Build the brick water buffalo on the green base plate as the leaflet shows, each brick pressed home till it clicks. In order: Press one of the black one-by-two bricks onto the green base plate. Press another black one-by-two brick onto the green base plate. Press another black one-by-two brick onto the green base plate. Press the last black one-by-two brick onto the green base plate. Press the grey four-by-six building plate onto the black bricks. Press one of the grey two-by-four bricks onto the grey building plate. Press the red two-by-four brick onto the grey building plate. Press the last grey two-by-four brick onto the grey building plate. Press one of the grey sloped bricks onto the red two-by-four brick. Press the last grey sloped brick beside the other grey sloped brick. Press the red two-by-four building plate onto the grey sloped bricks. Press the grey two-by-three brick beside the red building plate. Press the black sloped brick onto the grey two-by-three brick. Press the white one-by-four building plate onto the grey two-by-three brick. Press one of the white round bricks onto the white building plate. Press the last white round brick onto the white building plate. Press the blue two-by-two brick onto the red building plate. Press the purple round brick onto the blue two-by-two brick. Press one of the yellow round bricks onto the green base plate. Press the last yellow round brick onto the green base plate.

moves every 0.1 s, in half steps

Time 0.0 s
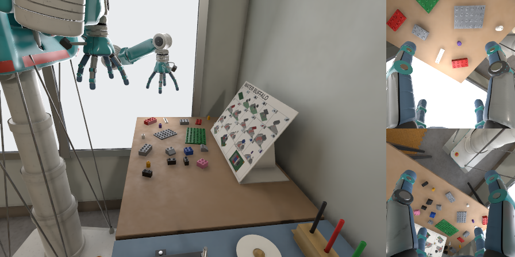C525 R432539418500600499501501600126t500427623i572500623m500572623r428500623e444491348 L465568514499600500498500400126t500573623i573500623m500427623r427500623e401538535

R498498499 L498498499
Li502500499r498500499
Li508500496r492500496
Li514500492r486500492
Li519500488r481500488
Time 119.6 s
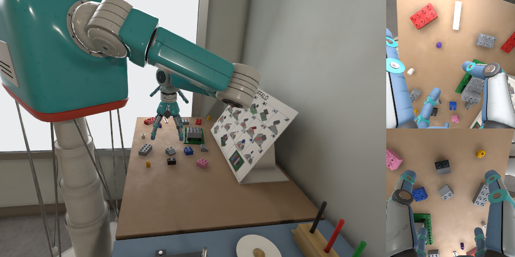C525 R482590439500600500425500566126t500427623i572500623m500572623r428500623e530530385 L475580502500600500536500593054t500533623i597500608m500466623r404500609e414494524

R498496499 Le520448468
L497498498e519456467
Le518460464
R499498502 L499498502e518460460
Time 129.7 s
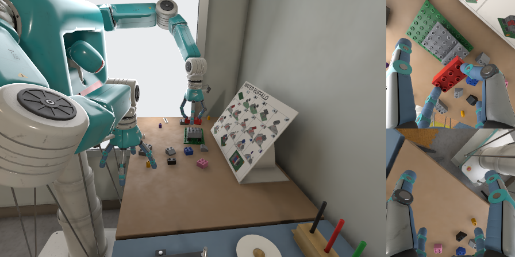C525 R459590380500600500494500600126t500427623i572500623m500572623r428500623e454529308 L505587476500600500600500498048t500530623i579500621m500468624r423500622e469486518

L510524544500494500500
L505530524500496500500e502518501
L502528508e504516493
L500514500
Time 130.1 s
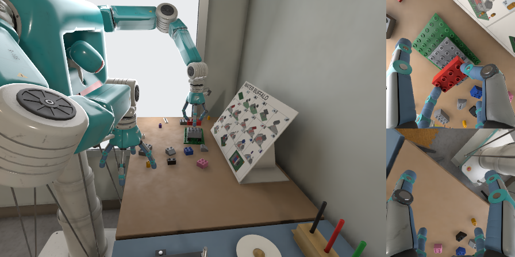C525 R459590380500600500494500600126t500427623i572500623m500572623r428500623e454529308 L506593482500600500600500501048t500530623i579500621m500468624r423500622e469491520

L498502499
L498498499
hold
hold
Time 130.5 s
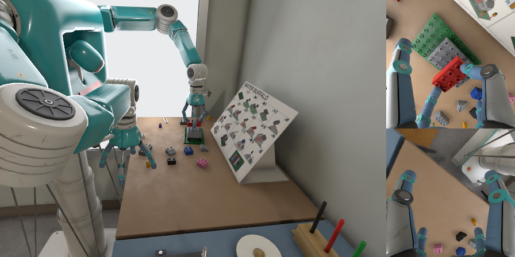C525 R459590379500600500494500600126t500427623i572500623m500572623r428500623e454529308 L506594482500600500600500501048t500530623i579500621m500468624r423500622e469491520

hold
L503504502501500503500
L508514502
L504518500501498503500
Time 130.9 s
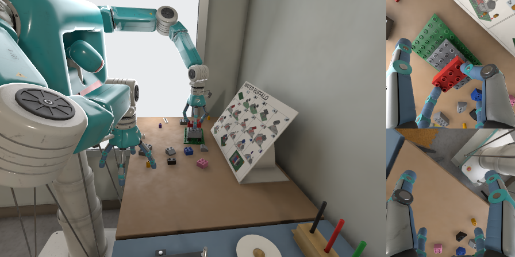C525 R459590379500600500494500600126t500427623i572500623m500572623r428500623e454529308 L507595482499600500600501501048t500530623i579500621m500468624r423500622e469494519

L500516500
L498514499
L498512499
L499506497
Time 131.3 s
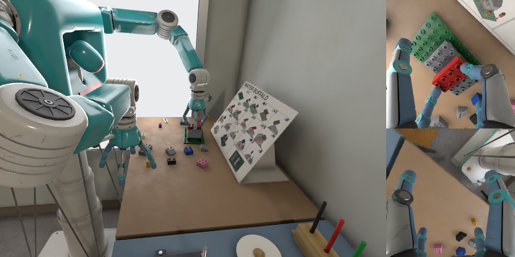C525 R459590379500600500494500600126t500427623i572500623m500572623r428500623e454529308 L507600482498600501600502502048t500530623i579500621m500468624r423500622e470497519

L500502496
L499502497
L498506499
L497506501
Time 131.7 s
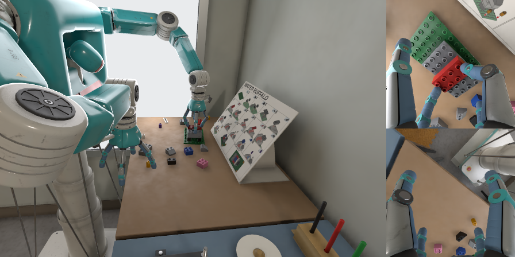C525 R459590379500600500494500600126t500427623i572500623m500572623r428500623e454529308 L508601481498600501600502502048t500529623i579500621m500468624r423500622e470498518

L496502500
L498498499
L502500501
L502504501
